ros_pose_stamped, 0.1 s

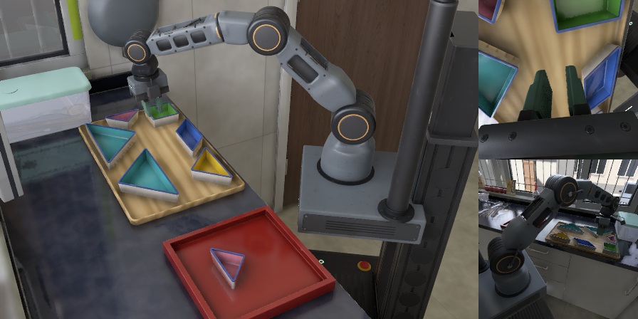R 607 -32 95, -7 -5 -100, -80 -59 9, 21. Base. Camera 199 1226 827, 11 -81 -57, -99 -13 1
pose: {position: {x: 0.6070, y: -0.0319, z: 0.0948}, orientation: {x: 0.891, y: -0.451, z: -0.020, w: 0.040}}
gripper: {position: 0.0209}
base: {forward: 0.0000, left: 0.0000, turn_left: 0.000}

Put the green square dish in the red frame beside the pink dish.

pose: {position: {x: 0.6300, y: -0.0754, z: 0.0880}, orientation: {x: 0.891, y: -0.451, z: -0.018, w: 0.041}}
base: {forward: 0.0001, left: 0.0000, turn_left: 0.000}
